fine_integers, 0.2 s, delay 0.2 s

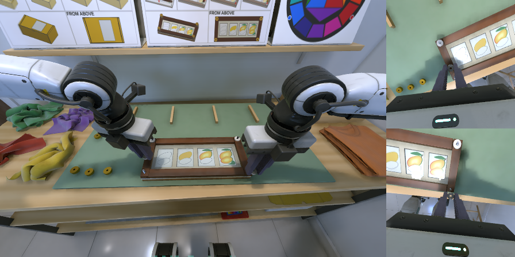R 332 -182 81, 0 -1 -100, 3 -100 1, 21. L 383 156 84, 14 -3 -99, -23 -97 0, 20. Base. Head 0 46. Camera 151 0 443, 70 0 -72, 0 -100 0
33152,-18190,8092,31359,406,-47,2098,38302,15583,8356,30993,-3666,2252,1960,0,0,0,11,7981

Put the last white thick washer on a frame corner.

33057,-17915,8022,31391,401,-77,1406,36705,15158,8213,30975,-3652,2140,1268,-21,2,0,6,7983
